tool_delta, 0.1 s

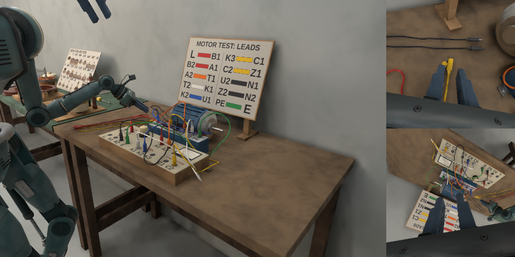R -203 -12 644, 31 87 38, -95 31 8, 20. L -220 384 1209, 74 64 19, 22 4 -97, 20. Base. Camera 456, 0 37 93, 100 0 0

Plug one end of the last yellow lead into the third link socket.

R500500500 L489500511500500495500 B500500500
